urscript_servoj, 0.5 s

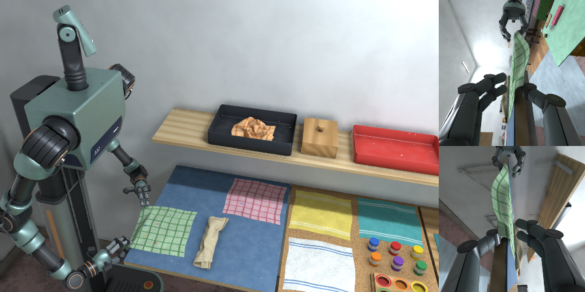R joints -37 6 75 120 -73 -143, 187 -82 788, 50 87 -2, 3 0 100, 14, tips 0 -17 145, 12 14 147, -12 15 147. L joints -38 13 72 127 -76 -146, 169 136 787, 50 -87 -2, -4 0 -100, 14, tips 0 16 145, 12 -17 146, -12 -15 147. Torso joints 781. Base. Camera 754 -1015 1975, -18 80 -56, 97 23 2
servoj([-0.6523, 0.1107, 1.3123, 2.0917, -1.2704, -2.5033]) # right
rq_move(226) # right
set_thumb([0.000, -0.017, 0.145]) # right
set_index([0.012, 0.014, 0.147]) # right
set_middle([-0.012, 0.015, 0.147]) # right
servoj([-0.6716, 0.2274, 1.2611, 2.2173, -1.3335, -2.5443]) # left
rq_move(226) # left
set_thumb([0.000, 0.016, 0.145]) # left
set_index([0.012, -0.017, 0.146]) # left
set_middle([-0.012, -0.015, 0.147]) # left
set_torso([0.781])
set_base([0.000, 0.000, 0.0000])

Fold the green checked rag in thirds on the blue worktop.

servoj([-0.6462, 0.1093, 1.2990, 2.0917, -1.2742, -2.5098]) # right
rq_move(255) # right
set_thumb([0.000, -0.006, 0.143]) # right
set_index([0.012, 0.005, 0.145]) # right
set_middle([-0.012, 0.005, 0.145]) # right
servoj([-0.6640, 0.2248, 1.2464, 2.2155, -1.3391, -2.5500]) # left
rq_move(246) # left
set_thumb([0.000, 0.012, 0.145]) # left
set_index([0.012, -0.012, 0.146]) # left
set_middle([-0.012, -0.010, 0.147]) # left
set_base([0.000, 0.000, -0.0002])
